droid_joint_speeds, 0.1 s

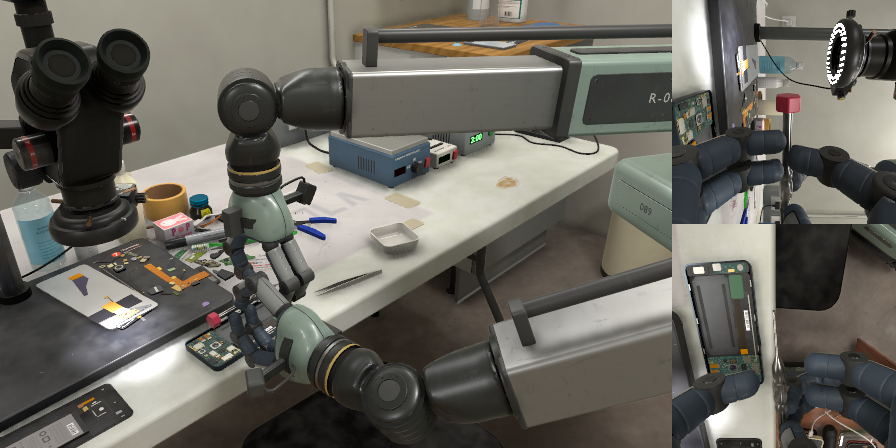R joints 2 93 213 0 -92 -126, 683 -194 99, 0 0 -100, -56 83 0, 30, tips 0 -25 130, 12 22 131, -12 22 130. L joints -15 69 169 113 -44 57, 721 -175 100, 58 -82 0, -2 -2 100, 1, tips 0 11 130, 12 -7 131, -12 -7 131. Torso joints 546. Camera 711 415 509, -17 -87 -46, -98 21 -3

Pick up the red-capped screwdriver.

[0.00, 0.00, 0.000, 0.00, 0.00, 0.00, 0.76, 0.000, 0.000, 0.000, 0.000, 0.000, 0.000, 0.000, 0.000, 0.000, 0.00, 0.00, 0.000, 0.00, 0.00, 0.00, 1.00, 0.000, 0.000, 0.000, 0.000, 0.000, 0.000, 0.000, 0.000, 0.000, 0.000]
